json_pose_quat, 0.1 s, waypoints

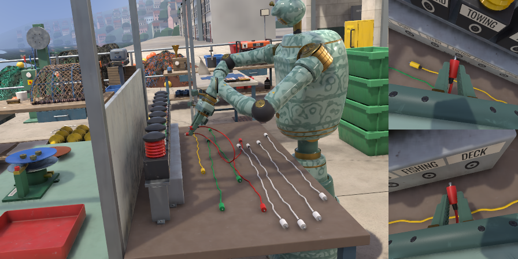R 571 -207 64, 57 1 -82, 0 -100 -1, 16. L 562 120 181, 56 11 -82, 20 -98 1, 16. Base. Camera 624 1763 593, -4 -97 -25, -100 6 -7
{"right": {"position": [0.571, -0.207, 0.064], "rotation": [0.003, -0.954, 0.000, -0.301], "gripper": 0.016}, "left": {"position": [0.562, 0.120, 0.181], "rotation": [0.028, -0.949, -0.099, -0.297], "gripper": 0.016}, "base": [0.000, 0.000, 0.000]}

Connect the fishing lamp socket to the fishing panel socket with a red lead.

{"right": {"rotation": [0.003, -0.954, 0.001, -0.301], "gripper": 0.000}, "left": {"position": [0.586, 0.043, 0.179], "rotation": [0.000, -0.953, -0.022, -0.301], "gripper": 0.000}}
